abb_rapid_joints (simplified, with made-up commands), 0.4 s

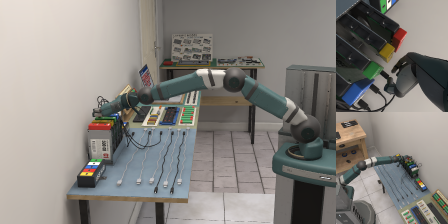R joints 67 49 58 -1 -87, 358 -798 203, -26 -93 -25, 96 -24 -12, 7, tips 17 31 107, 18 63 108, 6 43 74. Torso joints 494. Base. Camera 1588 312 681, -81 -50 -29, -52 85 -2
MoveAbsJ [67.3,49.1,57.8,-1.2,-86.8], v10, fine, tool0;
g_MoveTo 7.2;
Set_thumb [17.3,30.9,106.5];
Set_index [17.7,63.2,107.8];
Set_middle [6.3,43.0,73.8];
Set_torso [494.1];
Set_base [0.0,0.0,0.0];

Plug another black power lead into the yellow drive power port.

MoveAbsJ [65.2,41.3,69.3,-4.1,-84.5], v150, fine, tool0;
g_MoveTo 5.9;
Set_thumb [17.3,31.4,106.3];
Set_index [17.7,61.1,106.8];
Set_middle [6.2,43.1,73.5];
Set_base [0.1,0.0,0.0];
